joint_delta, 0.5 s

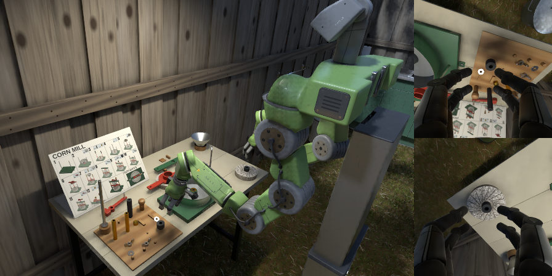R joints 25 -16 51 72 137 122 53, 457 -375 129, 12 -7 -99, 50 86 0, 52, tips 19 -34 147, 18 34 147, -18 34 147, -18 -34 147. L joints 1 -22 42 88 33 -111 -41, 483 221 124, 29 6 -96, -25 97 -1, 40, tips 19 28 147, 18 -28 146, -18 -28 146, -18 28 147. Torso joints 806. Base. Camera -198 866 932, 55 -69 -46, -76 -65 7

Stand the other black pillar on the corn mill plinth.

R500495509495500500500501t499500500i500500500m500500500r500500500 L574715438318493547407501i500500500m500500500r500499499 T499 B500500500
